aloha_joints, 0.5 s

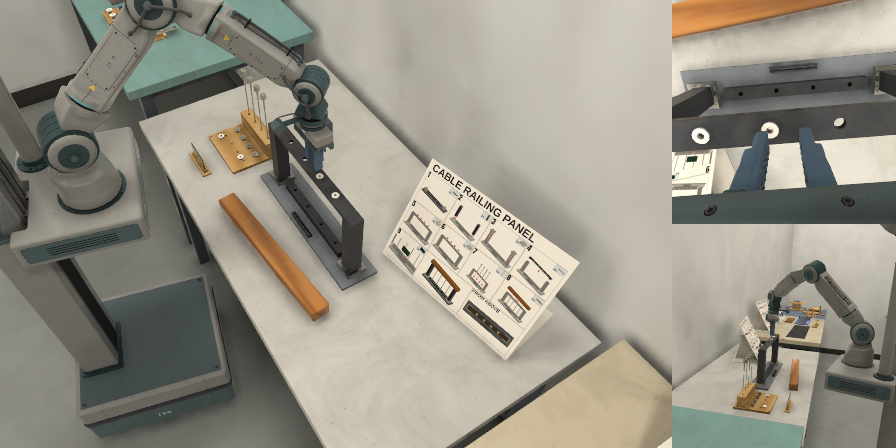R joints -11 40 -36 91 26 58 -46, 601 -125 265, 0 0 -100, -23 97 0, 27. Torso joints 603. Base. Camera 350 -1079 1220, 19 60 -77, 95 -31 0
[-0.197, 0.695, -0.628, 1.586, 0.461, 1.010, -0.802, 0.24, 0.603, 0.000, 0.000, 0.000]

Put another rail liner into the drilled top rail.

[-0.507, 0.536, -0.665, 1.888, 0.429, 0.859, -0.610, 0.27, 0.604, 0.000, 0.000, 0.000]
